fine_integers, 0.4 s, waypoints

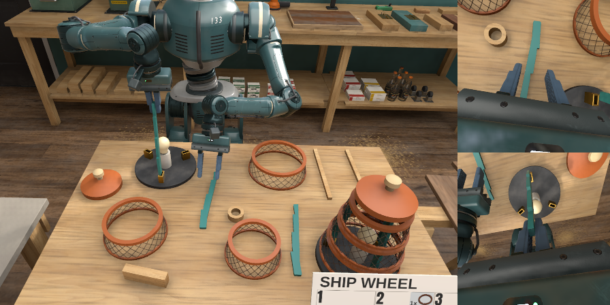R 477 -102 265, -10 0 -99, 3 -100 0, 7. L 565 54 89, 53 -7 -85, -13 -99 0, 42. Base. Camera 1286 109 766, -77 1 -63, -1 100 2
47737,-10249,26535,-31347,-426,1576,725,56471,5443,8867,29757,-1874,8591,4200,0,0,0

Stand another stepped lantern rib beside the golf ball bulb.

47444,-10304,26647,-31311,-424,2274,0,56471,5443,8867,29750,-1878,8598,4200,0,-3,0
